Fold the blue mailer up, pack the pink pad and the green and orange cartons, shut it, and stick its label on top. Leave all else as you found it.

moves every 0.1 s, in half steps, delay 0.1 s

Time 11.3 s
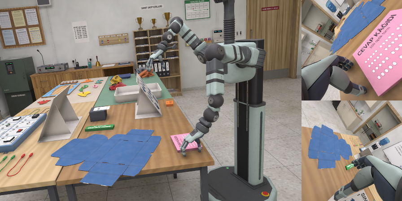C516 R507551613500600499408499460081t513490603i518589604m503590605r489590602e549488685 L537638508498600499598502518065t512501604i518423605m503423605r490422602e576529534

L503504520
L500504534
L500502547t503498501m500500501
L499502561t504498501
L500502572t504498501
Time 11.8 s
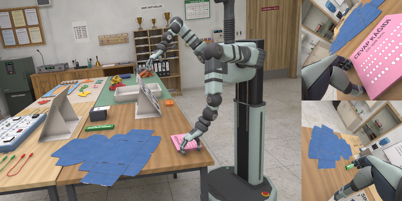C516 R507552612500600500408500460081t513490603i518589604m503590605r489590602e549488685 L537638513498600499598502518065t510499604i517423605m503422605r490422602e574527537

L500502584500502500500t505498501
L498502592
L496502600502502501500m501501500
L498502606502502501500t506499500
L499502608500504500500
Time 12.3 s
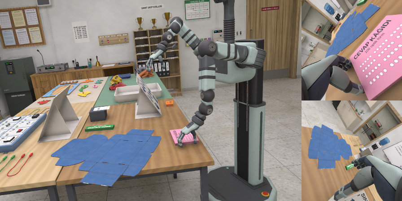C516 R507551613500600500408500460081t513490603i518589604m503590605r489590602e549488685 L536638534498600499599502517064t511499605i517423605m503422606r490422602e570524549

L499502608i501499501
L497502607502502501500
L497502607502502501500
L500502606
L500502606500502500500i500501500e496506550
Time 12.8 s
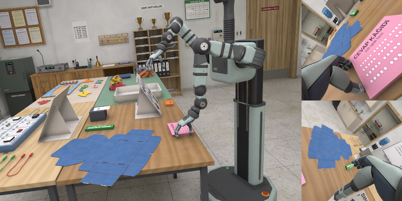C516 R507551613500600500408500460081t513490603i518589604m503590605r489590602e549488685 L535638561498600500599502515064t514498604i518421606m504423605r490422602e567522566

L500502606e497512539
L500504606t502500500i500501499e495518527
L500504606t501500500m499499499e493528521
L500504609500502500500e491538513
L500502609t501500501e490546510
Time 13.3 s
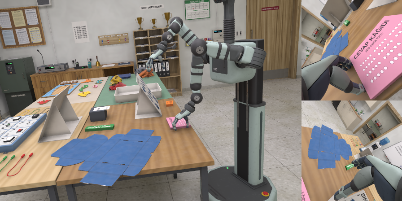C516 R507551613500600500408500460081t513490603i518589604m503590605r489590602e549488685 L534638588498600499599502515064t514499604i518423605m503422605r490422602e566524576

L500502606m500500501e489556503
L499502599501500503500e490568502
L500502589t503498500e492574502
L501502575t502500500i500501500e494570506
L501502562t501494501i500504501m501502500e498562508
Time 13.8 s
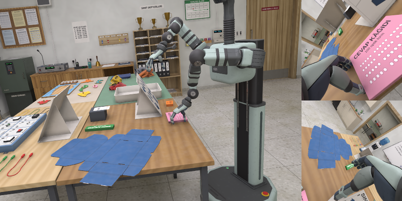C516 R507551613500600500408500460081t513490603i518589604m503590605r489590602e549488685 L533638613498600500599502514066t512500605i518423605m503422605r490422602e564539577

L502502542t501489501i500507501m501504500e499544506
Lt501488501
L503502506t503491500
Lt503503499i500494499m500497500
Lt504505499i500492499
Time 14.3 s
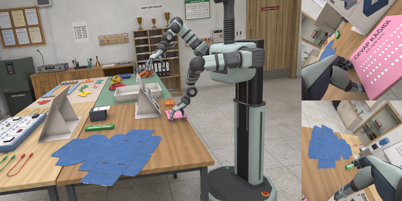C516 R507551613500600500408500460081t513490603i518589604m503590605r489590602e549488685 L533638622499600500599501514056t510495605i517429606m504425605r490422602e564547578

L501498498500500500500i500492499m500498500r500501500
L506474489500502500500t504508499i500494500m500497500r500497500e498488478
L508446472t502510499i500494500m500493499r500494500e500472457
L507434449t500510499i500493500m500490500r500492500
L507440427t499508499i500493499m500490500r500493500
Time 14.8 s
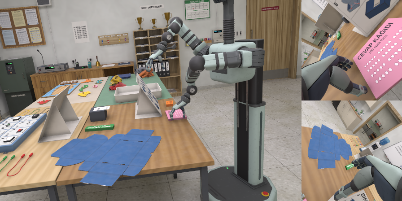C516 R507552613500600499408500460081t513490603i518589604m503590605r489590602e549487685 L533633619499600500599501514072t514503604i517418605m504420605r490419602e563544574

L505450410500498500500r500494500
L506458399t499501500r500496500
L505462394501496498500r500497500e533468388
L506464392
L507466390499496497500
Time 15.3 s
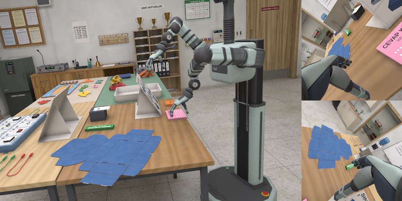C516 R507552613500600500409500460081t513490603i518589604m503590605r489590602e549488685 L534620596499600500599501515081t513511603i517411604m504411605r489410602e568532550

L506464392
L506464392501496498500
L506464392501496498500e584486402
L504466391e590492412
L504466391498498499500e590496426
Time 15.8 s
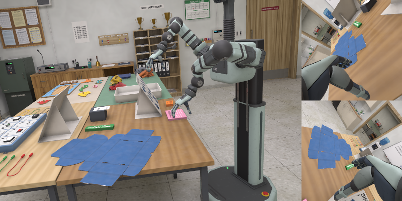C516 R507551613500600500408500460081t513490603i518589604m503590605r489590602e549488685 L535611568500600500598500518081t513510603i517411604m504411605r489410602e585525523

L503464393498496499500e588498438
L503464393499496497500
L505466394501496498500
L503464393
L503464393498496499500
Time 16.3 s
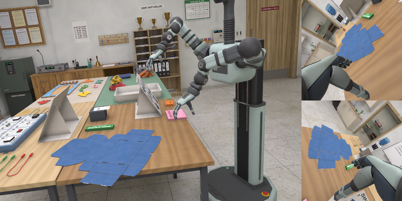C516 R507551613500600500408500460081t513490603i518589604m503590605r489590602e549488685 L536602539502600501598498520081t513510603i517411604m504411605r489410602e609524507

L503464393499496497500
L505466394499496497500e546508486
L503466397
L504476429498498499500
L502488471
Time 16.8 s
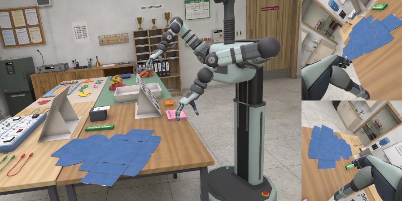C516 R507551612500600500408500460081t513490603i518589604m503590605r489590602e549488685 L537593511503600501597497523081t513510603i517411604m504410605r489410602e624525502

hold
hold
hold
hold
hold
